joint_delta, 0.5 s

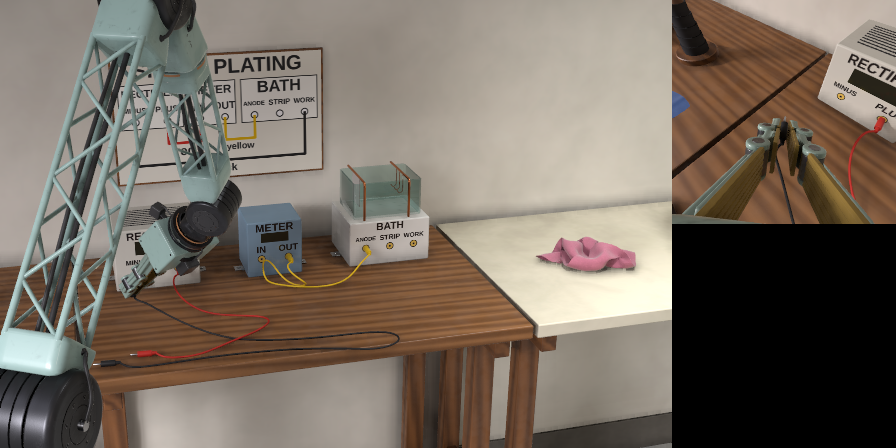R joints 2 34 125 -90 -43 -147, 740 210 89, 28 68 -68, 90 -42 -5, 11. Torso joints 23. Base. Camera -991 -697 948, 90 24 -35, 26 -97 0

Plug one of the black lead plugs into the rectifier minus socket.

R431499519831594428489 B500500500
